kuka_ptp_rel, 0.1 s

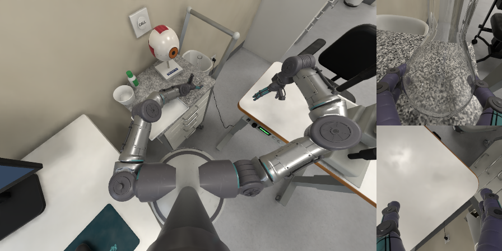R joints 150 53 29 80 -58 -89 -82, 339 -359 159, 0 0 -100, 0 100 0, 83, tips 0 -50 96, 8 49 97, -8 49 97. L joints 98 -6 41 52 -9 2 52, 533 -74 36, 67 -57 -48, -65 -76 0, 63, tips 0 37 96, 8 -37 97, -8 -37 97. Torso joints 178. Camera 36 -3 631, 36 -1 -93, -4 -100 0

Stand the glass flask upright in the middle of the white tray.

L: PTP_REL {A1 0.70, A2 0.11, A3 -0.30, A4 0.93, A5 0.28, A6 0.34, A7 0.23}
L: GRIP(48.2)
